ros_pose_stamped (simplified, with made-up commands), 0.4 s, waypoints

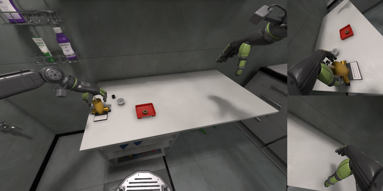R 474 -364 307, 0 0 -100, 100 0 0, 96, tips 15 -12 123, 21 106 124, 4 106 125, -13 107 122, -28 104 102. L 476 255 95, -1 2 -100, -49 87 2, 68, tips 15 -5 125, 24 -88 125, 7 -88 125, -10 -41 66, -21 -39 59. Camera 104 -1 494, 72 -1 -69, -2 -100 0
right_pose: {position: {x: 0.4739, y: -0.3636, z: 0.3072}, orientation: {x: -0.707, y: -0.707, z: 0.001, w: 0.001}}
right_gripper: {position: 0.0960}
right_thumb: {thumb_x: 0.0149, thumb_y: -0.0120, thumb_z: 0.1231}
right_index: {index_x: 0.0211, index_y: 0.1056, index_z: 0.1242}
right_middle: {middle_x: 0.0040, middle_y: 0.1063, middle_z: 0.1253}
right_ring: {ring_x: -0.0125, ring_y: 0.1067, ring_z: 0.1216}
right_little: {little_x: -0.0281, little_y: 0.1044, little_z: 0.1022}
left_pose: {position: {x: 0.4755, y: 0.2547, z: 0.0954}, orientation: {x: 0.253, y: -0.967, z: -0.008, w: 0.001}}
left_gripper: {position: 0.0679}
left_thumb: {thumb_x: 0.0154, thumb_y: -0.0053, thumb_z: 0.1246}
left_index: {index_x: 0.0240, index_y: -0.0884, index_z: 0.1254}
left_middle: {middle_x: 0.0067, middle_y: -0.0880, middle_z: 0.1252}
left_ring: {ring_x: -0.0101, ring_y: -0.0405, ring_z: 0.0658}
left_little: {little_x: -0.0214, little_y: -0.0393, little_z: 0.0593}

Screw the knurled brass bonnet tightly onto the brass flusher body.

right_pose: {position: {x: 0.4744, y: -0.3641, z: 0.3065}, orientation: {x: -0.707, y: -0.707, z: 0.001, w: 0.001}}
left_pose: {position: {x: 0.4744, y: 0.2545, z: 0.0956}, orientation: {x: 0.517, y: -0.856, z: -0.004, w: -0.002}}
left_gripper: {position: 0.0677}
left_thumb: {thumb_x: 0.0154, thumb_y: -0.0056, thumb_z: 0.1246}
left_index: {index_x: 0.0240, index_y: -0.0891, index_z: 0.1252}
left_middle: {middle_x: 0.0067, middle_y: -0.0884, middle_z: 0.1252}
left_ring: {ring_x: -0.0101, ring_y: -0.0406, ring_z: 0.0648}
left_little: {little_x: -0.0208, little_y: -0.0389, little_z: 0.0594}
